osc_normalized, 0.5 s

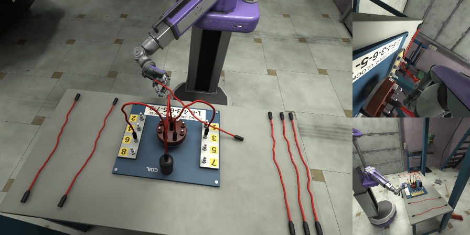R 577 -227 120, 98 9 -20, -9 100 0, 0, tips 11 49 120, 21 44 117, 7 54 126, -8 29 64, -17 31 57. Base. Camera 1184 -96 823, -57 -5 -82, -12 99 2

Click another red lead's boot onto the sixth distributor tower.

[-0.188, 0.016, -0.248, -0.022, 0.354, -0.071, 1.00, 0.000, 0.000, 0.000, 0.000, 0.000, 0.000, 0.000, 0.000, 0.000, 0.000, 0.000, 0.000, 0.000, 0.000, 0.000, 0.000, 0.000, 0.000]
